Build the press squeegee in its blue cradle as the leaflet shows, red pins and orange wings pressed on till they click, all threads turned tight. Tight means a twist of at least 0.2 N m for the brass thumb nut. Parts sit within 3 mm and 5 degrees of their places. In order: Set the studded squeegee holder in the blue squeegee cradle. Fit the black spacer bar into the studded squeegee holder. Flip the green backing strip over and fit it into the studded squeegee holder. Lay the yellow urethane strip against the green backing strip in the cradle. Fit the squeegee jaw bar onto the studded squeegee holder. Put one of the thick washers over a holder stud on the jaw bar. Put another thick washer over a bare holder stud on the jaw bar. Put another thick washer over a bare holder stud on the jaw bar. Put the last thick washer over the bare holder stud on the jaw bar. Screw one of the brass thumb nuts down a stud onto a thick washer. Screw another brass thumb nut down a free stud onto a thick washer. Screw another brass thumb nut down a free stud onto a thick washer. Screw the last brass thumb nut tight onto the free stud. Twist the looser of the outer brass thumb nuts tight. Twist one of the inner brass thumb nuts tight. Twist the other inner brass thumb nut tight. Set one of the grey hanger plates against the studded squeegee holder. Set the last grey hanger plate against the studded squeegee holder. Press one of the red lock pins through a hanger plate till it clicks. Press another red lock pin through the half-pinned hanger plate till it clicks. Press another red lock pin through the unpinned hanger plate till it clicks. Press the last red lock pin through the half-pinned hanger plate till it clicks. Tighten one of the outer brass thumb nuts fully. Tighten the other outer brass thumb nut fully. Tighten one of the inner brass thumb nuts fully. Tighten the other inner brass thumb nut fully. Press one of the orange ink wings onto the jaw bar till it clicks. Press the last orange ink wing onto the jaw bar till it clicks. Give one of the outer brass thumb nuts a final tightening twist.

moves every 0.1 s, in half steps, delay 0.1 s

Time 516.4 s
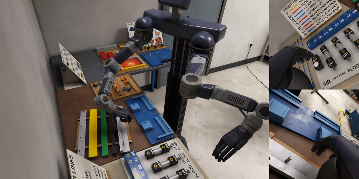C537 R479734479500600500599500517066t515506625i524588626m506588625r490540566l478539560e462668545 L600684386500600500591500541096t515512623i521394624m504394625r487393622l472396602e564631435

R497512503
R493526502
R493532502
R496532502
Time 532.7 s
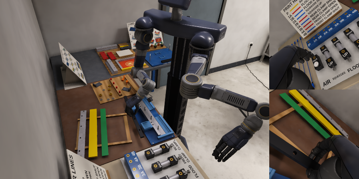C537 R498731494500600500405500469017t515532624i523564625m506564626r490542556l478542551e507701577 L600684386500600501591500541096t515512623i521394624m504394625r487393622l472396602e564631435

R587492544501490499500
R578498542501490499500
R565504538500492500500
R542514525
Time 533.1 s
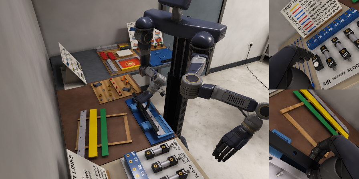C537 R517730503500600501408500462017t515532624i523564625m506564626r490542556l478542551e522701587 L600684386500600500591500541096t515512623i521394624m504394625r487393622l472396602e564631435

R520522513499498499500
R506516505
hold
hold
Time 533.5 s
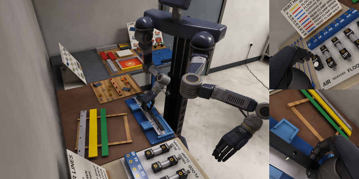C537 R523733507500600500408500460017t515532624i523564625m506564626r490542556l478542551e528699592 L600684386500600500591500541096t515512623i521394624m504394625r487393622l472396602e564631435

R500498503
Rt502516495r500501500
R502504504500500503500
R502508504500500506500
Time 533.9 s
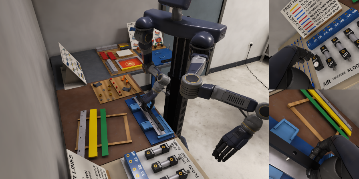C537 R523733507500600500408500460017t515532624i523564625m506564626r490543556l478542551e528699592 L600684386500600500591500541096t515512623i521394624m504394625r487393622l472396602e564631435

R500508503499500504500
R500508503
R499508504
R499508504
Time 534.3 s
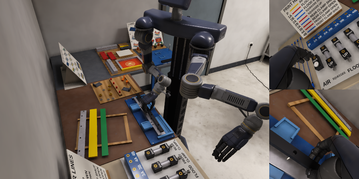C537 R523735507498600500408498460017t516532624i523564625m506563625r490543556l478542551e528699593 L600684386500600500591500541096t515512623i521394624m504394625r487393622l472396602e564631435

R500512503
R500498503
hold
hold
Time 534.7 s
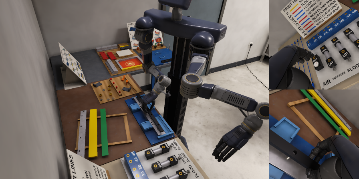C537 R523735507498600500408498460017t516531624i523564625m506563625r490543556l478542551e528699593 L600684386500600500591500541096t515512623i521394624m504394625r487393622l472396602e564631435

hold
hold
hold
R502492504
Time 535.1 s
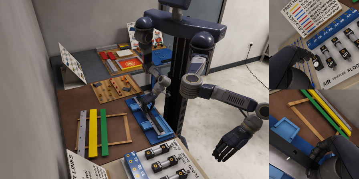C537 R523735507498600500408498460017t516532624i523564625m506563625r490543556l478542551e528699593 L600684386500600500591500541096t515512623i521394624m504394625r487393622l472396602e564631435

R500486503
hold
R499496504
hold
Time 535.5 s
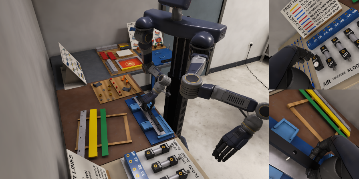C537 R523734507498600500408498460017t516531624i523564625m506563625r490543556l478542551e527699592 L600684386500600500591500541096t515512623i521394624m504394625r487393622l472396602e564631435

R500498503
hold
hold
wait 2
R500500503500498500500
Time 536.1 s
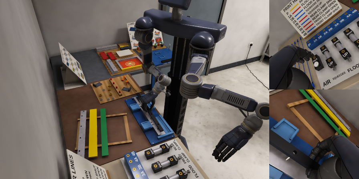C537 R523734507498600500408498460017t516531624i523564625m506563625r490543556l478542551e527699592 L600684386500600500591500541096t515512623i521394624m504394625r487393622l472396602e564631435

R499502504500496497500
R499504504500494497500
R499506504
R500506503
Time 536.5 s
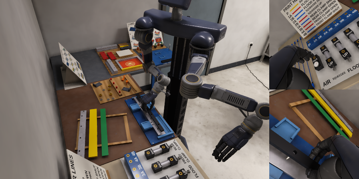C537 R523735507499600500410499457017t516531624i523564625m506563625r490543556l478542551e528699594 L600684386500600500591500541096t515512623i521394624m504394625r487393622l472396602e564631435

R500508503
R500510503
R500510503
R500510503
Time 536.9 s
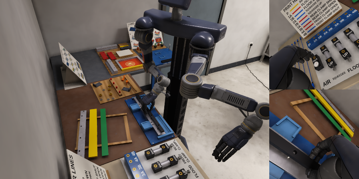C537 R523737507499600500410499457017t516531624i523564625m506563625r490543556l478542551e529699595 L600684386500600500591500541096t515512623i521394624m504394625r487393622l472396602e564631435

R500510503
R499508501
R497504503
R499500504t500516495i499492497
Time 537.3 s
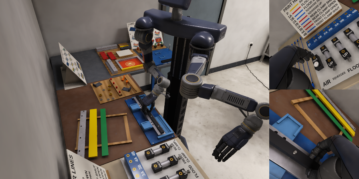C537 R523739507499600500410499457017t516531624i523564625m506563625r490543556l478542551e529698595 L600684386500600500591500541096t515512623i521394624m504394625r487393622l472396602e564631435

hold
hold
R500500503t500512496i499494498m500493497
Rt500504499i500498500m500498499
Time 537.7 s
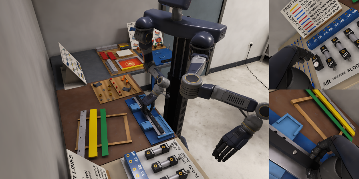C537 R523739507499600500410499457017t516531624i523564625m506563625r490543556l478542551e529698595 L600684386500600500591500541096t515512623i521394624m504394625r487393622l472396602e564631435

Rt500499500i500501500m500501500
Rt500498500i500502500m500502500
Rt500497500i500504500m500503500
Rt500496500i500504500m500504500
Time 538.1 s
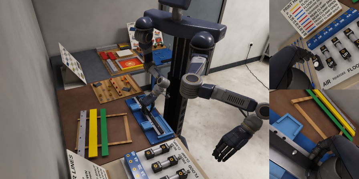C537 R523739507499600500410499457021t516529625i523565625m507565625r490543556l478542551e529698595 L600684386500600500591500541096t515512623i521394624m504394625r487393622l472396602e564631435

Rt500495500i500503500m500504500r500498504l501498503
Rr500499504l501497504
Rt499498500r500498507l500499504
Rl500499502
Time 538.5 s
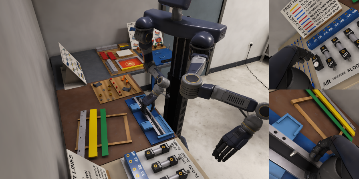C537 R523739507499600500410499457029t516524625i523569625m507569625r490541559l478540554e529698595 L600684386500600500591500541096t515512623i521394624m504394625r487393622l472396602e564631435

Rr500500504l500500502
Rr500500502
Rr500500502l501500502
hold
Rr500500502l500500502
R499496501t500496500i500505500m500505500l500500502
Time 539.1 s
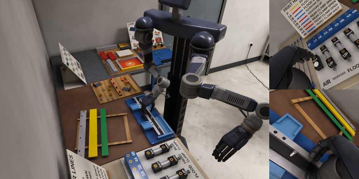C537 R523739507499600500410499457030t515524625i523569625m507569625r490541565l479540557e529698595 L600684386500600500591500541096t515512623i521394624m504394625r487393622l472396602e564631435

R487486496500502500500t500493500i500508500m500508500
R468476490500504500500
R442476477500506500500
R418480468500508500500
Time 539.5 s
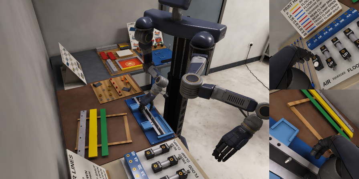C537 R518736505499600500409499459044t515518625i523576625m507576625r490541566l478540559e528699593 L600684386500600500591500541096t515512623i521394624m504394625r487393622l472396602e564631435

R399486459500510500500
R389488456499512499500
R385490454499514499500
R385492454500512500500
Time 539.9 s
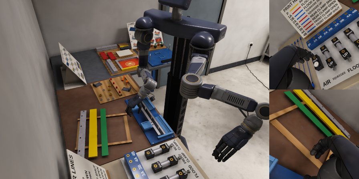C537 R496733495500600500406500467045t515517625i523577625m507577625r490541566l478540559e516702582 L600684386500600500591500541096t515512623i521394624m504394625r487393622l472396602e564631435

R385496454500512500500
R386498453500512500500
R386500453499512501500
R389504456497512500500e431470451
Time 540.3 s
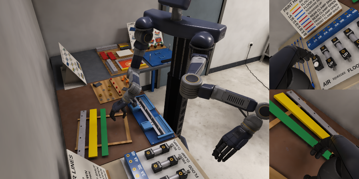C537 R470733484500600501403500476045t515517625i523577625m507577625r490541566l478540559e497699569 L600684386500600500591500541096t515512623i521394624m504394625r487393622l472396602e564631435

R400508461497510500500
R415514469499510501500
R451524482
R481530494
